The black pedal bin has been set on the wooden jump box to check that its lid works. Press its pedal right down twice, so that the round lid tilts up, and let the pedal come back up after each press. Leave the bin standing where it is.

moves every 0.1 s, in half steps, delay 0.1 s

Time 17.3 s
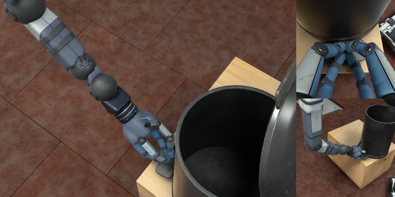C562 R508752340563559450423557470010t500489647i511500647m495515649r484506650e426674404

R500476502m503496498r503501498
R496474504t500499500i501500500m502500500r503496498
R489474509t500496500i504500500m502504500r499495498
R480472514t500492500i508500500m500508500r495498499
R467470526t500490500i510500500m500510500r491498499
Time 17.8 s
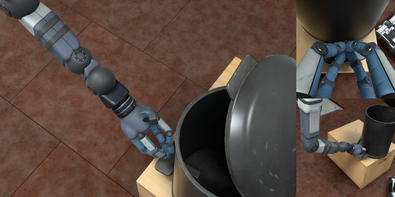C562 R507745341563559450423556470008t500488647i512500647m500512647r486503647e421674407

R454468537502500500500t500489500i512500500m500512500r489498500
R440470546t500489500i512500500m500512500r488498500
R434472551t500489500i512500500m500512500r488498500
R432474553500500502500t500489500i512500500m500512500r488499500
R432476551t500489500i512500500m500512500r488499500
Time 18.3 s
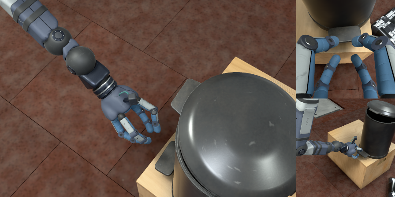C562 R494737351563560451423556470040t500471647i528500647m500528647r472501647e407669419

R439480545t500489500i512500500m500512500r488500500e454466551
R449486541500500500500t500489500i512500500m500512500r488500500
R462492532t500489500i512500500m500512500r489500500e465474522
R473494521500500500500t500489500i512500500m500512500r489500500
R485498508t500489500i512500500m500512500r488500500
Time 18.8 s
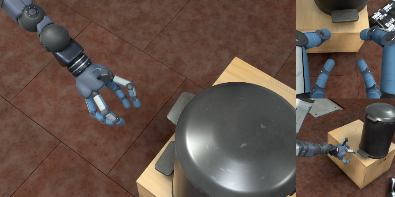C562 R478732363562561451422556471075t500454647i545500647m500545647r454500647e393660429

R495500506t500489500i512500500m500512500r488500500
Rt500489500i512500500m500512500r488500500
R500500498t500489500i512500500m500512500r488500500
Rt500489500i512500500m500512500r488500500
Rt500489500i511500500m500511500r488500500
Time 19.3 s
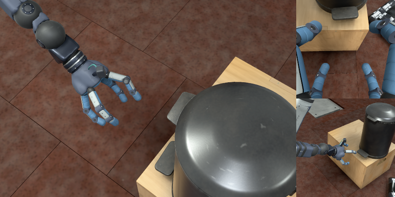C562 R476731364562561451422556471111t500436647i563500647m500563647r437500647e392659431

Rt500488499i511500499m500511499r489500499
Rt500490499i511500499m500511499r489500499
Rt500492501i512500500m500512500r489500500
Rt500492500m500509500r491500500
hold
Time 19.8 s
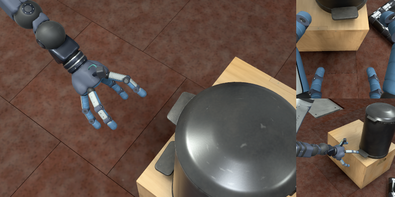C562 R476731364562561451422556471147t500419647i582500646m500582647r418500646e392659431

Rr499500500
hold
hold
hold
hold
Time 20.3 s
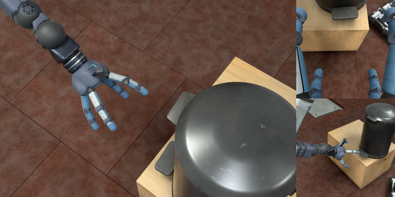C562 R476731364562561451422556471150t500414647i586500647m500586647r414500647e392659431

hold
hold
hold
hold
hold
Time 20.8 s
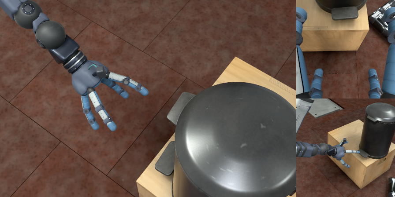C562 R476731364562561451422556471150t500414647i586500647m500586647r414500647e392659431

done
